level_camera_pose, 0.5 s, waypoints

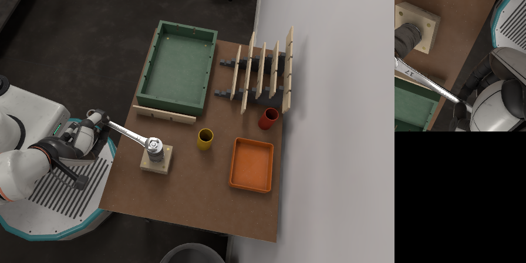R -196 643 306, 41 16 90, -11 99 -12, 0, tips 24 55 153, 27 75 156, 9 63 89, -15 60 80, -31 59 72. Camera 772, 6 92 39, 100 -7 0
R451661327541516590489599488000t500500500i500500500m500500500r500500500l500500500

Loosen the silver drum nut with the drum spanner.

R450661324534516593490599487000t503521487i505477485m500500501l501500500
